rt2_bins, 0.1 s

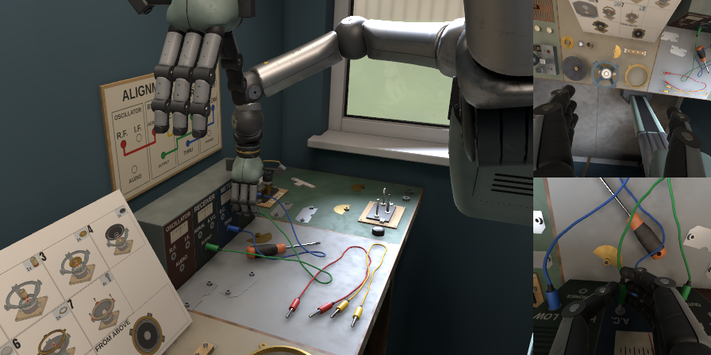R 587 -253 99, 0 -1 -100, -9 100 -1, 8, tips 0 -13 144, 23 6 145, 0 13 147, -23 9 146. L 401 272 495, 0 0 -100, 0 -100 0, 126, tips 0 76 145, 23 -74 147, 0 -74 147, -23 -74 147. Base. Camera 139 767 622, 34 -87 -37, -93 -36 0

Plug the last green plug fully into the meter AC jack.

0 128 128 128 128 128 128 254 128 128 128 128 128 128 128 128 128 128 128 128 128 128 128 128 128 128 0 128 128 128 128 128 128 128 128 128 128 128 128 128 128 128
